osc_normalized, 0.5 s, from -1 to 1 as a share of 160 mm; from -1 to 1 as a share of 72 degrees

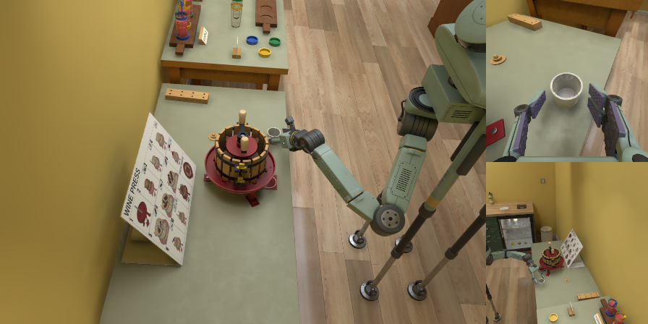R 678 -126 49, 39 -69 -62, -87 -49 0, 74. Base. Camera 872 1036 1180, -4 -67 -74, -100 -2 6

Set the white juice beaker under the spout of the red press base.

[0.059, -0.107, -0.099, 0.000, 0.000, 0.000, -0.23, 0.000, 0.000, 0.000]
